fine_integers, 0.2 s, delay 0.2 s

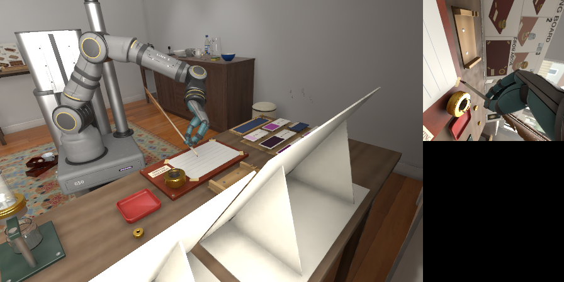R 434 269 858, 17 -72 -68, 97 23 0, 2, tips 12 33 104, 18 47 105, 4 47 105. Base. Camera 967 54 1144, -78 42 -45, 50 87 -5
43422,26907,85849,15007,18926,-6572,150,1250,3332,10406,1809,4739,10485,350,4745,10491,0,0,0

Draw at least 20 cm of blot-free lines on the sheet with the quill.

40663,36748,83336,14993,18940,-6554,0,1301,3741,10287,1784,4565,10435,359,4647,10445,8,5,1
